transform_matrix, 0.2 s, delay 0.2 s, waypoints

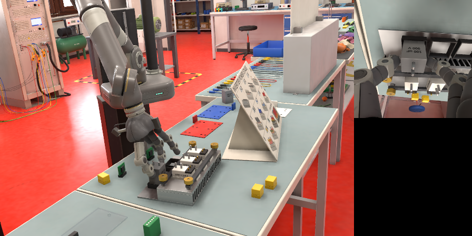R 620 -110 72, 19 18 -96, -69 72 0, 50, tips 0 -37 176, 30 112 167, 0 36 178, -30 105 171. Base. Camera 1642 -448 606, -87 36 -34, 41 91 -8
matrix: -0.697 -0.691 0.192 0.620 -0.667 0.723 0.180 -0.110 -0.263 -0.003 -0.965 0.072; gripper: 0.050; thumb: 0.000 -0.037 0.176; index: 0.030 0.112 0.167; middle: 0.000 0.036 0.178; ring: -0.030 0.105 0.171
base: 0.000 0.000 0.000

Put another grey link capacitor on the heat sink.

matrix: -0.697 -0.690 0.193 0.615 -0.667 0.723 0.180 -0.108 -0.263 -0.003 -0.965 0.105; gripper: 0.055; thumb: 0.000 -0.041 0.176; index: 0.030 0.123 0.158; middle: 0.000 0.039 0.178; ring: -0.030 0.122 0.159
base: 0.000 0.000 0.001
